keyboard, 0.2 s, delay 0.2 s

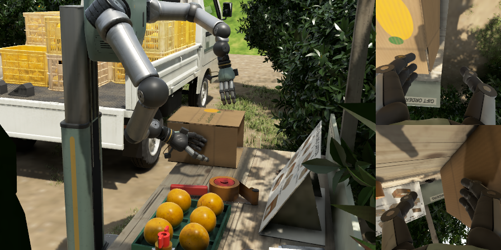R 76 591 1652, 87 45 22, -13 -21 97, 90, tips 0 -54 145, 23 53 147, 0 53 146, -23 53 146. L 214 447 1986, 24 97 -10, 30 2 95, 90, tips 0 55 145, 23 -54 146, 0 -52 146, -23 -53 146. Base. Camera 683, 1 28 96, 100 -3 0

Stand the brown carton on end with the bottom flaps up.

R> x1 L> d9 f31 w30 k8 e3 l9 x1
